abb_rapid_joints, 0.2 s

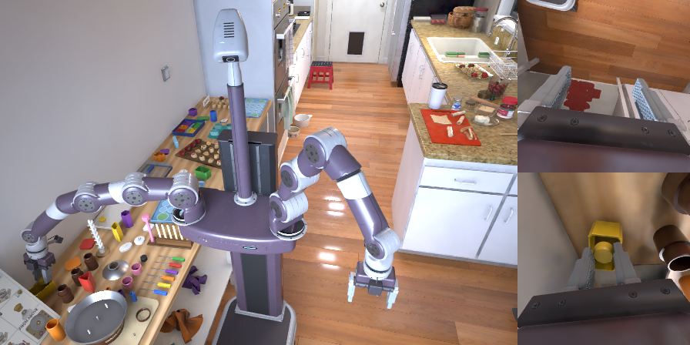R joints 70 79 3 44 10 43 -77, 295 -746 73, 18 -15 -97, 0 99 -15, 31. L joints 49 18 5 113 0 44 -49, 296 456 293, 0 0 -100, 0 100 0, 94. Torso joints 782. Base. Camera 927 330 1154, -79 -22 -58, -23 97 -5
T_ROB_R: MoveAbsJ [69.6,79.3,2.8,43.6,9.8,42.9,-76.8], vmax, fine, tool0;
T_ROB_R: g_MoveTo 30.9;
T_ROB_L: MoveAbsJ [48.8,18.4,5.0,112.7,0.0,44.0,-48.8], vmax, fine, tool0;
T_ROB_L: g_MoveTo 94.0;
Set_torso [781.5];
Set_base [0.0,0.0,0.0];

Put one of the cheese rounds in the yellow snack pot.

T_ROB_R: MoveAbsJ [69.6,80.0,2.8,43.1,9.8,42.6,-76.9], vmax, fine, tool0;
T_ROB_R: g_MoveTo 29.1;
Set_base [-0.2,0.0,0.0];
